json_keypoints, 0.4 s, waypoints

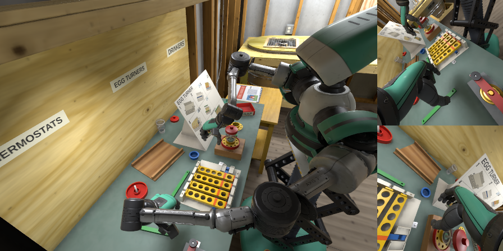R 428 -38 148, -11 -10 -99, 88 -46 -5, 57, tips 15 11 124, 21 82 126, 4 85 125, -12 86 122, -27 85 109. L 547 340 115, 0 1 -100, 34 94 1, 46, tips 15 -5 124, 15 -88 125, 6 -44 74, -10 -40 66, -22 -39 59. Base. Camera 397 648 754, 16 -79 -60, -99 -15 -7
{"right": {"points": [440.9, -25.8, 266.5, 393.9, -20.4, 149.6, 462.2, -56.2, 146.0], "thumb": [15.2, 11.0, 124.3], "index": [20.9, 81.7, 125.5], "middle": [4.1, 84.7, 125.2], "ring": [-12.4, 86.3, 121.8], "little": [-27.4, 85.0, 109.2]}, "left": {"points": [546.7, 338.5, 234.7, 557.9, 370.7, 115.1, 535.5, 309.1, 114.4], "thumb": [15.0, -5.2, 124.4], "index": [15.2, -87.6, 125.5], "middle": [6.1, -43.9, 74.5], "ring": [-10.1, -40.4, 66.0], "little": [-21.6, -39.0, 59.2]}, "base": [0.0, 0.0, 0.000]}

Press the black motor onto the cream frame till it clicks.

{"right": {"points": [464.2, -132.0, 301.9, 423.8, -112.1, 185.7, 477.8, -152.9, 179.7], "thumb": [15.1, 17.9, 124.3], "index": [20.9, 77.0, 125.5], "middle": [4.1, 78.6, 125.2], "ring": [-12.4, 78.1, 121.7], "little": [-27.4, 80.4, 109.2]}, "left": {"points": [546.2, 338.3, 234.1, 557.4, 370.6, 114.4, 535.0, 308.9, 113.7], "thumb": [14.9, -5.0, 124.4], "index": [15.2, -87.7, 125.5], "middle": [6.1, -43.9, 73.7], "ring": [-10.2, -40.5, 65.2], "little": [-20.9, -39.0, 58.6]}, "base": [-0.1, 0.1, 0.000]}
